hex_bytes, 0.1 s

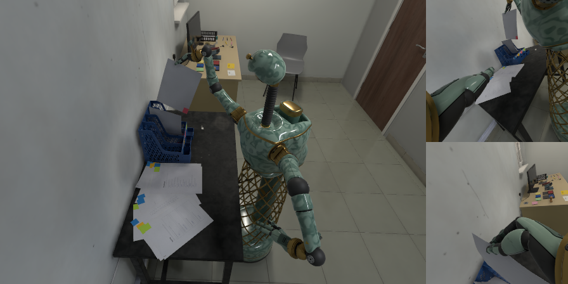R -190 538 1285, -86 47 -19, -10 21 97, 0, tips 14 31 106, 17 39 104, 3 40 105. L 256 875 444, -5 91 41, 85 26 -47, 25, tips 46 -87 62, 22 -121 81, 4 -129 85. Camera 1102, 2 66 75, 100 -2 0

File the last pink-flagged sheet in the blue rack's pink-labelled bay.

800800800800800800FFF800800800800800800800800800800800800800800800B21800800800800800800800800800
